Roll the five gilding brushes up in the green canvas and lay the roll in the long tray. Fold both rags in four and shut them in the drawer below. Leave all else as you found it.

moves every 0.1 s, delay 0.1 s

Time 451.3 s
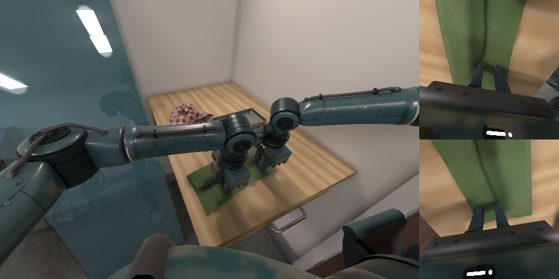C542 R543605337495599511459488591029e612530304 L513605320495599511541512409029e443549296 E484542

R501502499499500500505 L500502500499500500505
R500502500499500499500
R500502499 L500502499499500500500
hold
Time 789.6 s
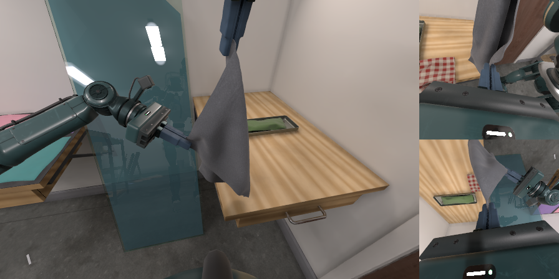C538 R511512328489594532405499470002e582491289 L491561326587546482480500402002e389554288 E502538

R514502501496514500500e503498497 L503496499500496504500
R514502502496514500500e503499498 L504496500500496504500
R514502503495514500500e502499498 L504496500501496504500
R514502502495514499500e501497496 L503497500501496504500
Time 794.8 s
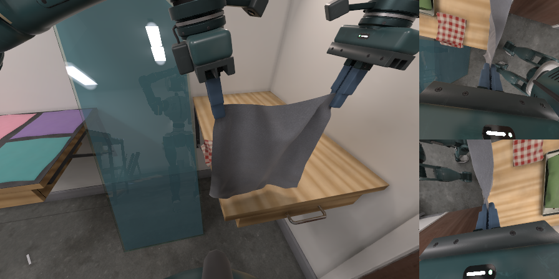C538 R564536328483598496480501598002e615502272 L506535317521598504519500402002e425505303 E502538

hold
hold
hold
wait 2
R502500497501501500500 L501500497501500501500
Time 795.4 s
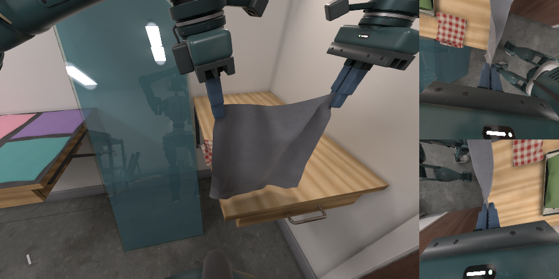C538 R564536328483598496480501598002e615502272 L506535317521598504519500402002e425505303 E502538

R504500494502501500500 L503500493502499501500
R507500490504500500500 L505501488503499502500
R508500487505500499500 L505501486503500502500
R509500485505500499500 L506501484503500502500
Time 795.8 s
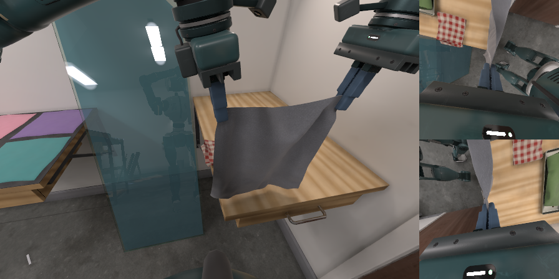C538 R567536324484599501481496598002e620503267 L508536313518598508519504402002e426503302 E502538

R509500485504500499500 L506500484504500502500
R509501485504500500500 L506501484504500502500
R508502485504501500500e511506482 L505502485504500502500
R506506487503501500500 L504506487
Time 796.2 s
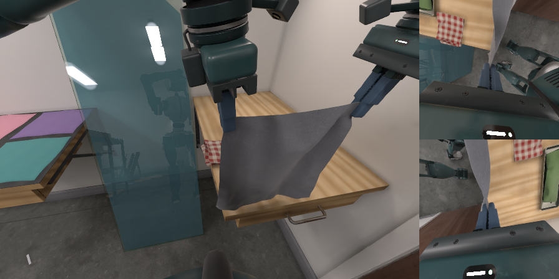C538 R571537318484598507481490598002e625507260 L510536306515598513519510402002e429500301 E502538

R503511489503500500500 L502511489502500501500
R502515491 L501515491502500501500
R502515492501500500500 L502515492
R501516495 L501516495
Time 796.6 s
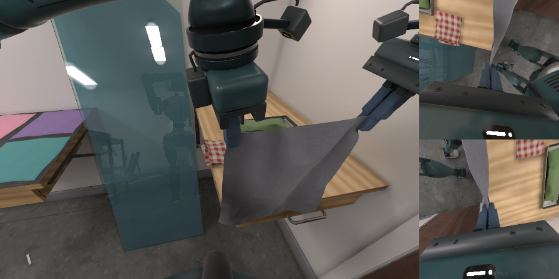C538 R572542314484598510481487597002e628511256 L511541302514598516519513403002e430500302 E502538

R500518499499500500500 L500517499
R500518501 L500518501499499499500e497506503
R500518502498500500500 L500518502498500499500e497506503
R499516504 L499517504498500500500
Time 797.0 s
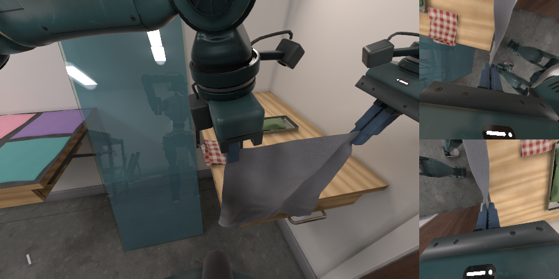C538 R572550314484598509481488598002e629514256 L511549302515598514519511403002e429503303 E502538

R499516507498500499500 L498516506498500500500
R498515509498500499500 L498514509498500499500
R498513511498500500500 L498513511498500499500
R498512512498500500500 L498513512498500500500
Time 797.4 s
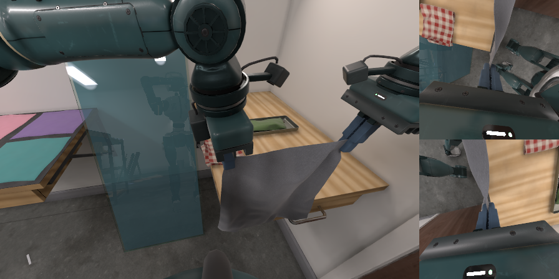C538 R571556318485599506481492598002e628514259 L511555306516598511519508402002e428508305 E502538

R498513512 L498513512498500500500
R498513512498500499500 L497513512498499500500
R497513512e493495511 L497512512498499499500
R497512513498500500500 L498512513498500499500
